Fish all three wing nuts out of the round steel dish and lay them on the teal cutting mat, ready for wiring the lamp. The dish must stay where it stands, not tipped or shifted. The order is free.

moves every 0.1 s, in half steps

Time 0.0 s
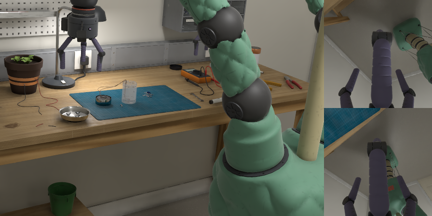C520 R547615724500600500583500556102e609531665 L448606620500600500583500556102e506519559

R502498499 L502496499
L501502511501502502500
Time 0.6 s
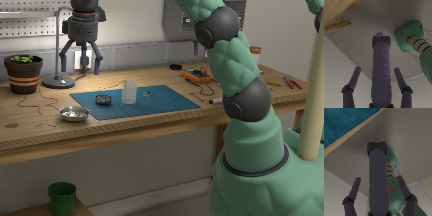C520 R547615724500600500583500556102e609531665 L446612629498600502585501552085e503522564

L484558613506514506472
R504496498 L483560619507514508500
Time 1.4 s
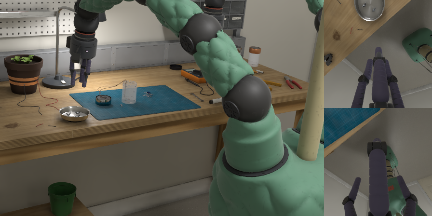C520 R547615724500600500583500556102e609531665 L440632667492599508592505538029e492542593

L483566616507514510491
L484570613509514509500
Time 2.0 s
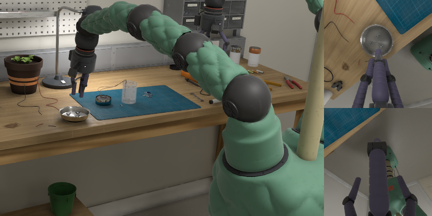C520 R547615724500600500583500556102e609531665 L436651695488598515596508527020e491570615

L491562564507510508500
L494542540506508506500
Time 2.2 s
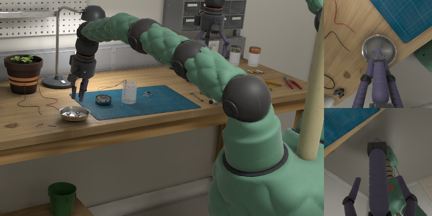C520 R547615724500600500583500556102e609531665 L435658703486598517597510523020e493580621

L499520519
hold
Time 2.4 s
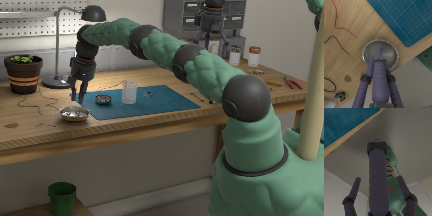C520 R547615724500600500583500556102e609531665 L434660705486597518597510522020e493585623

L502498499
hold
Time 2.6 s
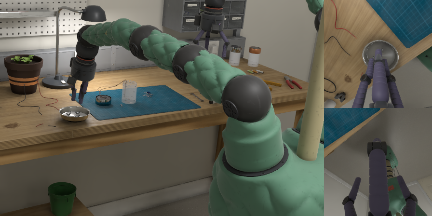C520 R548615724500600500583500556102e609531665 L434660705485597518597511522020e493585623

hold
L498508492
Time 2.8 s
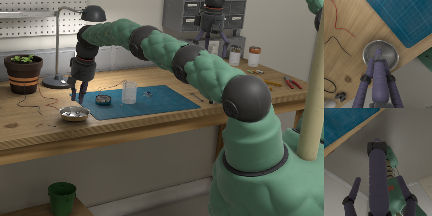C520 R547615724500600500583500556102e609531665 L434660705485597518597511522020e493585623

L493522488503498501500
L489540488
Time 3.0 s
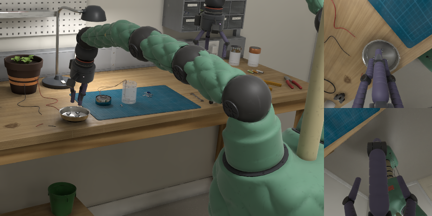C520 R548615724500600500583500556102e609531665 L433662704485597519597511522020e493586623

L488550491503496501500
L493546495
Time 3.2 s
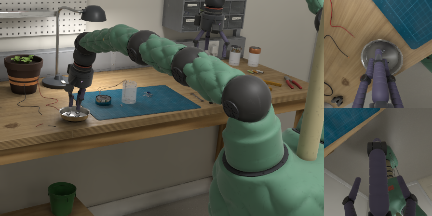C520 R547615724500600500583500556102e609531665 L432667704485597519597510523020e492589622

L497534499
L500516500
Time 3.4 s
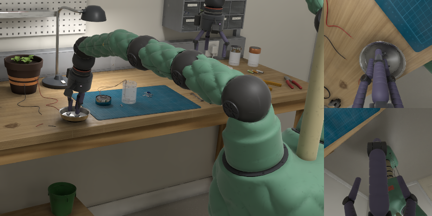C520 R547615724500600500583500556102e609531665 L432670704485597519597510524020e492593623

hold
hold
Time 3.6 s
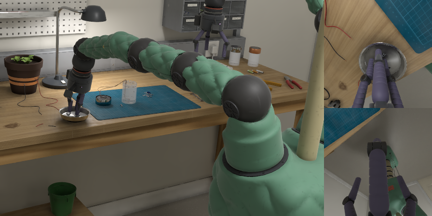C520 R547615724500600500583500556102e609531665 L431671704485597519597511524020e493595623

L504496495500500500489
hold
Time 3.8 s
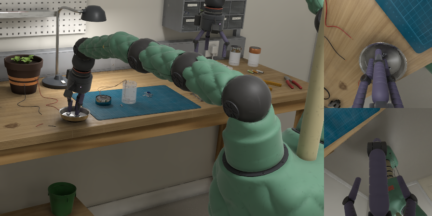C520 R547615724500600500583500556102e609531665 L431671704485597519597511524020e493595623

hold
hold
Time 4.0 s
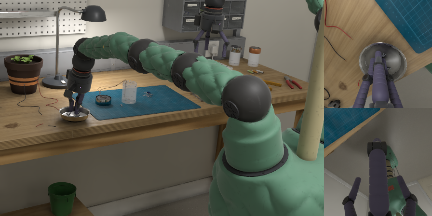C520 R547615724500600500583500556102e609531665 L431671704485597519597510524008e493595624

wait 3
L503498494
L503500496500500500492
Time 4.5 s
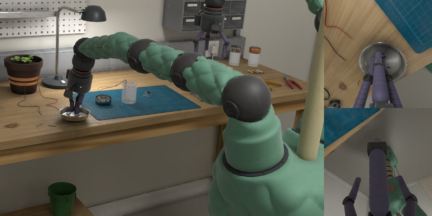C520 R547615724500600500583500556102e609531665 L431671704485597519597510524008e493595624

hold
hold
